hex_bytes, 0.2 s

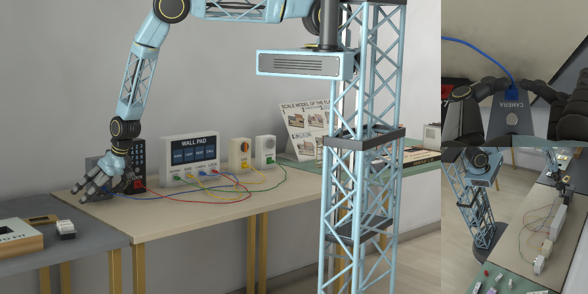R -405 602 2133, -29 93 24, -72 -5 -69, 19, tips 0 -22 158, 30 125 157, 0 20 160, -30 124 157. Base. Camera 638, 0 20 98, 100 -1 0

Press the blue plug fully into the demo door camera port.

7F37FA809800800800E8A8008308008008008008007D17FA800800800800800800
